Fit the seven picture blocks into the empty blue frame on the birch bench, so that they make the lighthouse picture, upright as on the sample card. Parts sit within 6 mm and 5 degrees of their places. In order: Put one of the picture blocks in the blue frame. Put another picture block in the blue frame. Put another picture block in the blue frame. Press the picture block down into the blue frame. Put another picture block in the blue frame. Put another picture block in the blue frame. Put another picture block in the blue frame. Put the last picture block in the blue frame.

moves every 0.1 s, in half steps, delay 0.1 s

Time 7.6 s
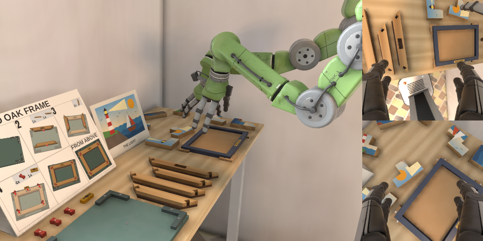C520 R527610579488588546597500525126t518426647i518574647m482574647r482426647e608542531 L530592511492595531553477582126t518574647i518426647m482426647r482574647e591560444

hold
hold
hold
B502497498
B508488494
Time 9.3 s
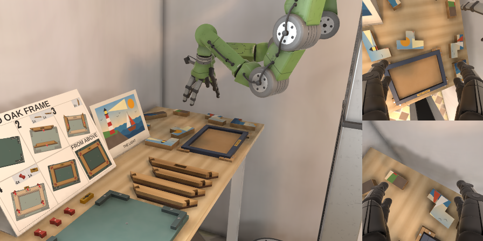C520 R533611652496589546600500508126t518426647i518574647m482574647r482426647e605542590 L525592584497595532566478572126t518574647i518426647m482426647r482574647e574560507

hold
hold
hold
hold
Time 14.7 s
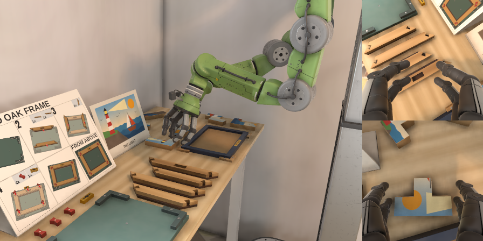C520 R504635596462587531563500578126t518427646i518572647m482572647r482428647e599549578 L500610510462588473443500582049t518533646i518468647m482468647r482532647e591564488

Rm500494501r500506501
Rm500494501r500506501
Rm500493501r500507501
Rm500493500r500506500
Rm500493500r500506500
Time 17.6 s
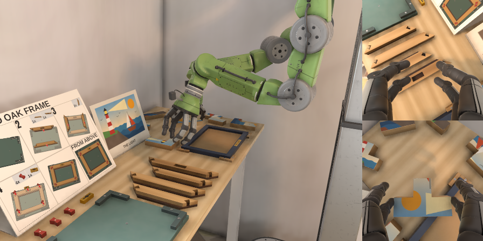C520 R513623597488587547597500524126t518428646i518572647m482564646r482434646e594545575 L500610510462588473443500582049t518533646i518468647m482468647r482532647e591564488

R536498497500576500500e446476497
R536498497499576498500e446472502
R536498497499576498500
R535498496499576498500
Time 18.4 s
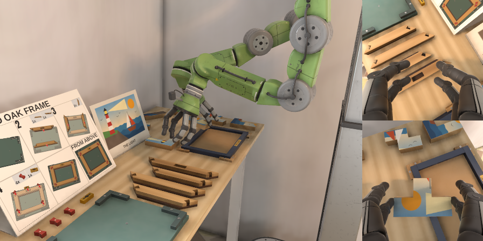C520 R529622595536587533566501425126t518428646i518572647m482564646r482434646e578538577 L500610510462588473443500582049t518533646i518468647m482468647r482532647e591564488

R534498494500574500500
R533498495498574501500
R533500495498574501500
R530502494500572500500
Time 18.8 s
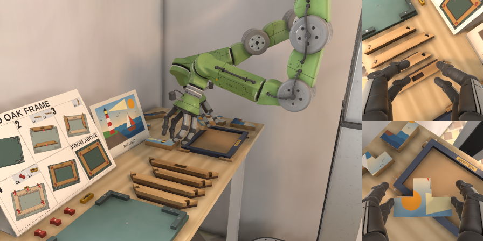C520 R536622593548587509517500401126t518428646i518572647m482564646r482434646e577539583 L500610510462588473443500582049t518533646i518468647m482468647r482532647e591564488

R528504494500568500500
R523510497500554500500
R518518497499540498500
R510518498500524500500
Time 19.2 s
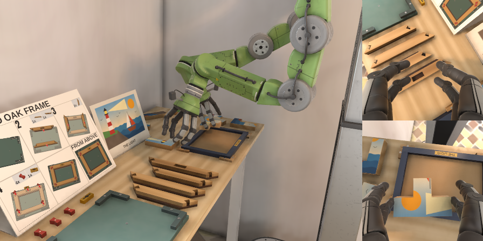C520 R541624591546587486469501405126t518428646i518572647m482564646r482434646e584544587 L500610510462588473443500582049t518533646i518468647m482468647r482532647e591564488

R504514500
R502508499498502501500
hold
hold
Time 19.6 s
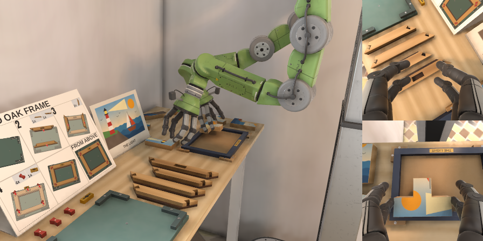C520 R542627590545587480459500409126t518428646i518572647m482564646r482434646e585546588 L500610510462588473443500582049t518533646i518468647m482468647r482532647e591564488

hold
R507502501503500507500
R511508504505500511500
R510512502504500509500
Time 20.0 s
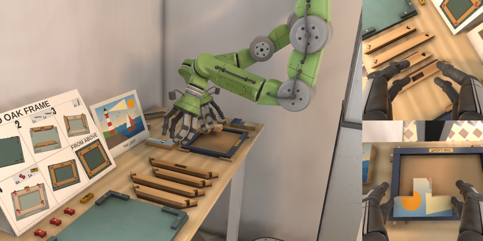C520 R542628591542589481459500409126t518428646i518572647m482564646r482434646e589548588 L500610510462588473443500582049t518533646i518468647m482468647r482532647e591564488

R503514501
R499516503
R498518505
R499512503
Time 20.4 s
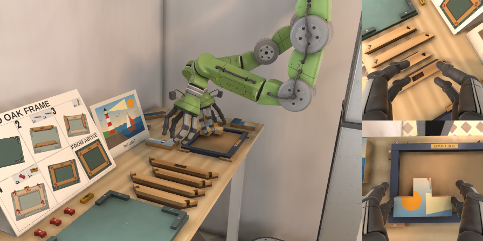C520 R543631591540590482459500409126t518428646i518572647m482564646r482434646e589549588 L501610510462588473443500582049t518533646i518468647m482468647r482532647e591564488

R502506499500502500500
hold
R504500500
hold
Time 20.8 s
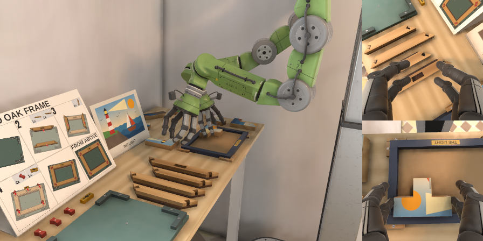C520 R543633592540590481458500409126t518428646i518572647m482564646r482434646e588549588 L500610510462588473443500582049t518533646i518468647m482468647r482532647e591564488

hold
Rm500502501r500498501
hold
Rm500500502r500501502
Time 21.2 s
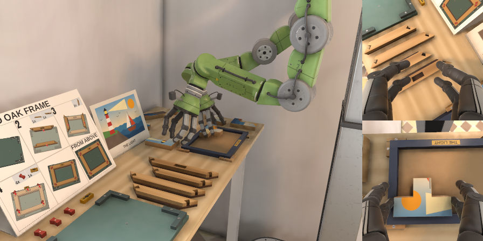C520 R543633592540590482458500409126t518428646i518572647m482566647r482432647e588549588 L500610510462588473443500582049t518533646i518468647m482468647r482532647e591564488

Rm500501502r500499502
Rm500505500r500495500
Rm500508498r500492498
Rm500508497r500491497
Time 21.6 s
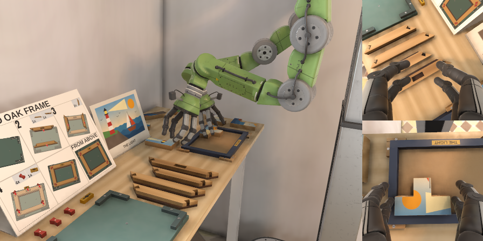C520 R543633592540590482458500409126t518427646i518572647m482570648r482428647e588549588 L500610510462588473443500582049t518533646i518468647m482468647r482532647e591564488

Rm500506498r500494498
Rm500504499r500497499
hold
hold
R503490501500498500500t500503500i500498500m500494501r500506501
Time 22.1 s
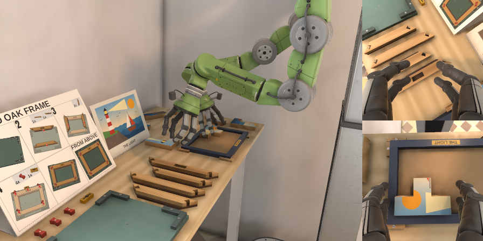C520 R543633592540590482458500409126t518427646i518572647m482577645r482422645e588549588 L500610510462588473443500582049t518533646i518468647m482468647r482532647e591564488

R502480504500496500500t500509500i500492500m500488501r500512501
R503470516500488500500t500512500i500489500m500486501r500514501
R505464533500476500500t500510500i500489500m500488500r500512500
R510466554499458498500t500507500i500489500m500489500r500511500e491472508
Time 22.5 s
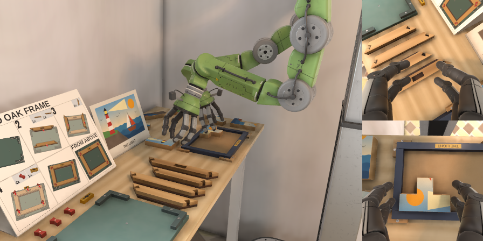C520 R543628594541590484464500407109t518438647i518563647m482564647r482435647e589548588 L500610510462588473443500582049t518533646i518468647m482468647r482532647e591564488

R512470573501444497500t500505500i500491500m500490500r500510500
R512480588501434497500t500504500i500496500m500496500r500505500
R512490593501428497500t500505500i500497500m500496500r500504500
R513494595501426497500t500503501i500487500m500487500r500513500
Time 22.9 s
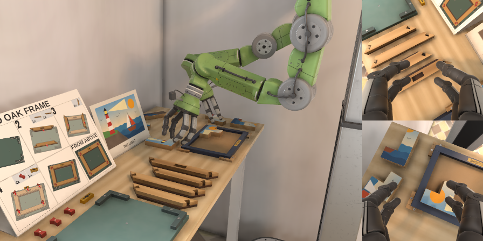C520 R545623610545589502505499400094t518444647i518554647m482555647r482445647e588543590 L500610510462588473443500582049t518533646i518468647m482468647r482532647e591564488

R513498595501426497500t500497500i500499500m500498500r500502500
R511504596504426498500t500501500
R510508594504428500500
R511514585504434498500
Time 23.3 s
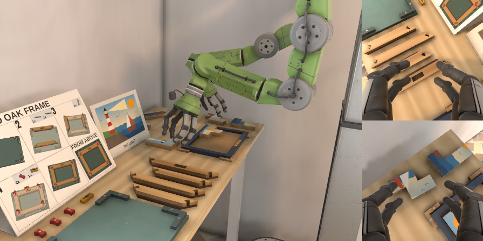C520 R547624631539589525555499416090t518445647i518551647m482551647r482449647e591543592 L500610510462588473443500582049t518533646i518468647m482468647r482532647e591564488

R508518575502442499500
R504516555503456501500
R503512536503470501500
R501506517503484501500
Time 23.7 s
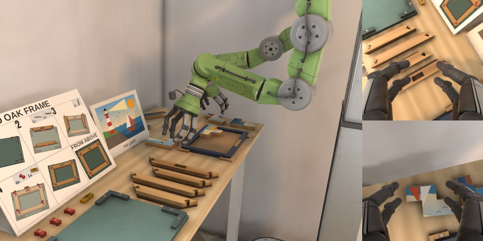C520 R548627646527588538582499443089t518447647i518553647m482552647r482448647e598546593 L500610510462588473443500582049t518533646i518468647m482468647r482532647e591564488

R502502506
R502500499
hold
hold
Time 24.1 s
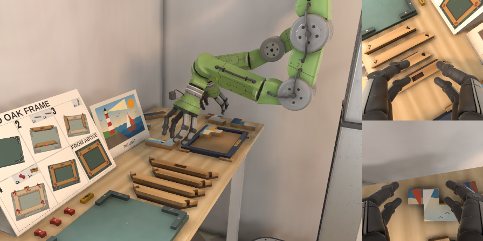C520 R548628647526588540584500445089t518447647i518553647m482552647r482448647e599547593 L500610510462588473443500582049t518533646i518468647m482468647r482532647e591564488

hold
R502518499
R502536499499500503500
R502538499
R501526497
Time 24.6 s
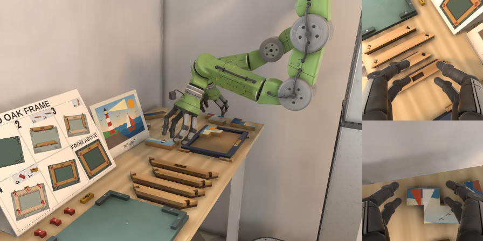C520 R548631647526588539584500445089t518447647i518553647m482552647r482448647e598547593 L500610510462588473443500582049t518533646i518468647m482468647r482532647e591564488

R502512499
R504504498
hold
hold
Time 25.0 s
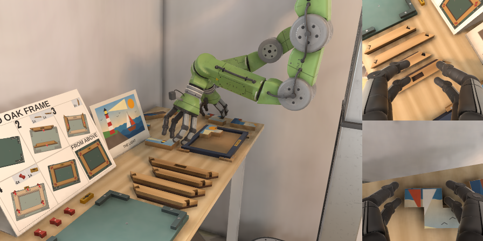C520 R548635647525588539584500445089t518447647i518553647m482552647r482448647e597548594 L500610510462588473443500582049t518533646i518468647m482468647r482532647e591564488

Rm500490500r500510500
Rm500480500r500519500
Rr500519500
Rm500482499r500518500
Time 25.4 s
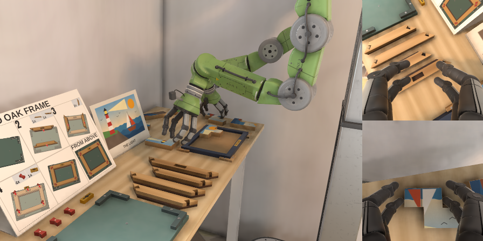C520 R548635647525589539584500445089t518447647i518553647m482545647r482455647e597548594 L500610510462588473443500582049t518533646i518468647m482468647r482532647e591564488

Rm500481498r500519498
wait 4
R502488499
R502474499
R502454499
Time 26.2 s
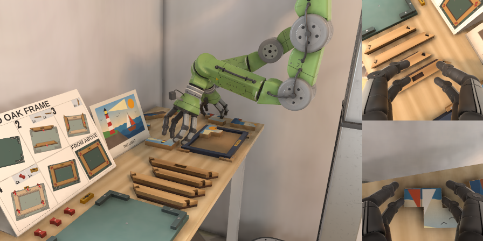C520 R548634647525589539584500446089t518447647i518553647m482545647r482456647e598548593 L500610510462588473443500582049t518533646i518468647m482468647r482532647e591564488

R500442500
R502448499
R502464499
R502482499
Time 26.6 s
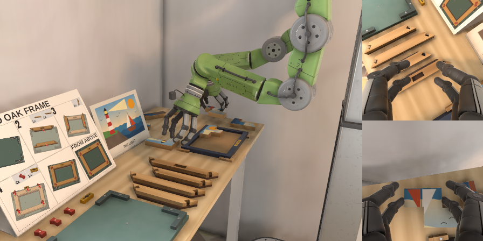C520 R548624647525589539584501446089t518447647i518553647m482545647r482456647e601546592 L501610510462588473443500582049t518533646i518468647m482468647r482532647e591564488

hold
R502498499
hold
R503498497500502500500
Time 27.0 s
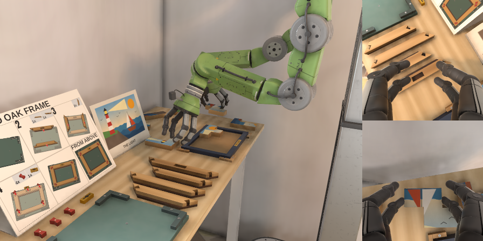C520 R548622647525589539584500445089t518447647i518553647m482545647r482456647e601546592 L500610510462588473443500582049t518533646i518468647m482468647r482532647e591564488

R504498485500510500500
R504498470500520500500
R507498445500534500500
R510498422499548498500e481488491
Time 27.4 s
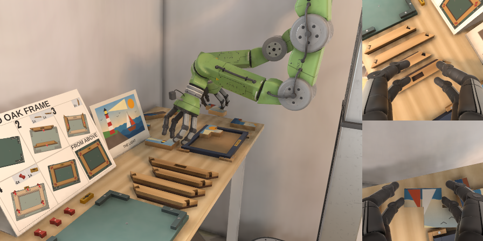C520 R549622644528588537580501440089t518447647i518553647m482545647r482456647e600546592 L501610510462588473443500582049t518533646i518468647m482468647r482532647e591564488

R512498403499560498500e477486488
R514498391500568500500
R513498385498572501500
R513498385497574499500
